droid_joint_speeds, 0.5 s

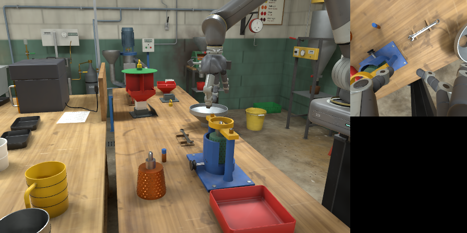R joints 25 16 -10 110 -13 63 79, 461 -275 222, 0 0 -100, -68 -73 0, 57, tips 0 -50 176, 30 123 158, 0 30 178, -30 124 157. Torso joints 813. Camera 982 648 486, -35 -89 -30, -93 37 0

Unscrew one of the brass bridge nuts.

[-0.25, -0.06, 0.06, -0.02, -0.07, 0.10, 1.09, 0.82, 0.000, 0.034, 0.000, 0.000, 0.000, 0.000, 0.000, -0.008, 0.000, 0.000, 0.000, 0.000, 0.001]
